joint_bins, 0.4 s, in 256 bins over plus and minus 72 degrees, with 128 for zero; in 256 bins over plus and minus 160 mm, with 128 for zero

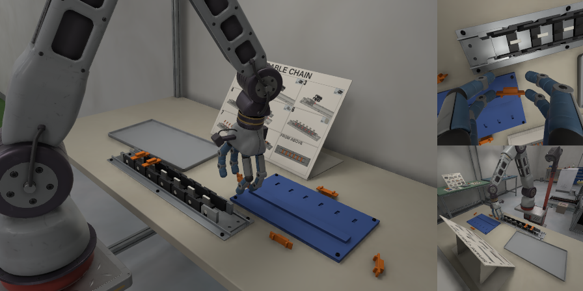R joints 17 20 124 13 40 -105, 711 -87 913, -1 15 -99, 20 97 15, 51, tips 18 -33 146, 18 34 146, -18 35 147, -18 -35 147. Torso joints 378. Base. Camera 154 -574 1341, 64 64 -42, 71 -70 3

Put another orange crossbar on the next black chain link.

131 130 135 168 147 145 104 128 128 128 128 128 128 128 126 128 128 129 127 128 128 128 128
